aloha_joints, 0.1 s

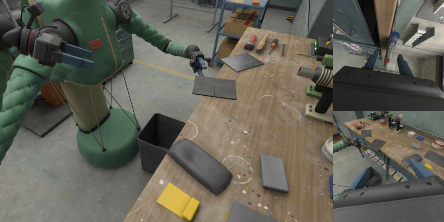R joints 22 60 32 140 -79 84 -4, 487 -377 1151, 66 61 -45, 74 -63 23, 110. L joints 15 49 -21 131 -114 26 80, 673 158 868, 63 -78 -4, 0 -5 100, 51. Torso joints 493. Camera 916 -713 1432, -34 64 -69, 88 48 1
[0.258, 0.850, -0.368, 2.283, -1.983, 0.448, 1.388, 0.46, 0.391, 1.051, 0.550, 2.439, -1.377, 1.474, -0.076, 1.00, 0.493]

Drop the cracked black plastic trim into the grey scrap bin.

[0.230, 0.834, -0.358, 2.281, -1.999, 0.407, 1.401, 0.46, 0.393, 1.054, 0.548, 2.438, -1.376, 1.473, -0.075, 1.00, 0.492]
